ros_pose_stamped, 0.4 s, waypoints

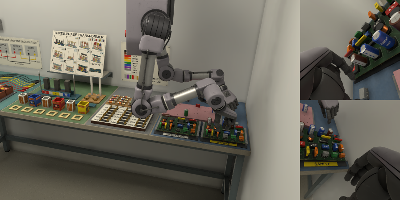R 369 -214 158, 0 -1 -100, 82 57 0, 30, tips 15 25 124, 22 69 125, 5 70 126, -11 40 66, -27 37 59. L 520 139 58, 43 -6 -90, -12 98 -13, 23, tips 15 -20 124, 23 -72 125, 5 -44 74, -11 -40 66, -27 -38 60. Base. Camera 1 -1395 844, 2 91 -42, 100 -1 3
right_pose: {position: {x: 0.3695, y: -0.2140, z: 0.1578}, orientation: {x: 0.462, y: 0.887, z: -0.003, w: 0.001}}
right_gripper: {position: 0.0298}
right_thumb: {thumb_x: 0.0152, thumb_y: 0.0246, thumb_z: 0.1242}
right_index: {index_x: 0.0224, index_y: 0.0691, index_z: 0.1255}
right_middle: {middle_x: 0.0050, middle_y: 0.0697, middle_z: 0.1258}
right_ring: {ring_x: -0.0113, ring_y: 0.0402, ring_z: 0.0661}
right_little: {little_x: -0.0270, little_y: 0.0375, little_z: 0.0593}
left_pose: {position: {x: 0.5201, y: 0.1385, z: 0.0576}, orientation: {x: -0.074, y: 0.972, z: -0.049, w: 0.218}}
left_gripper: {position: 0.0228}
left_thumb: {thumb_x: 0.0151, thumb_y: -0.0202, thumb_z: 0.1242}
left_index: {index_x: 0.0228, index_y: -0.0723, index_z: 0.1255}
left_middle: {middle_x: 0.0050, middle_y: -0.0437, middle_z: 0.0744}
left_ring: {ring_x: -0.0113, ring_y: -0.0403, ring_z: 0.0663}
left_little: {little_x: -0.0270, little_y: -0.0377, little_z: 0.0599}
base: {forward: 0.0000, left: 0.0000, turn_left: 0.000}

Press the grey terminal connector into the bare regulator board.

right_pose: {position: {x: 0.3695, y: -0.2145, z: 0.1577}, orientation: {x: 0.466, y: 0.885, z: -0.004, w: 0.000}}
right_gripper: {position: 0.0294}
right_thumb: {thumb_x: 0.0152, thumb_y: 0.0245, thumb_z: 0.1242}
right_index: {index_x: 0.0230, index_y: 0.0691, index_z: 0.1255}
right_ring: {ring_x: -0.0115, ring_y: 0.0401, ring_z: 0.0654}
right_little: {little_x: -0.0274, little_y: 0.0378, little_z: 0.0590}
left_pose: {position: {x: 0.5530, y: 0.1212, z: 0.0368}, orientation: {x: 0.019, y: 0.963, z: -0.059, w: 0.263}}
left_gripper: {position: 0.0223}
left_thumb: {thumb_x: 0.0151, thumb_y: -0.0192, thumb_z: 0.1242}
left_index: {index_x: 0.0233, index_y: -0.0732, index_z: 0.1257}
left_middle: {middle_x: 0.0050, middle_y: -0.0437, middle_z: 0.0739}
left_ring: {ring_x: -0.0114, ring_y: -0.0403, ring_z: 0.0657}
left_little: {little_x: -0.0272, little_y: -0.0378, little_z: 0.0592}
base: {forward: 0.0000, left: -0.0001, turn_left: 0.000}
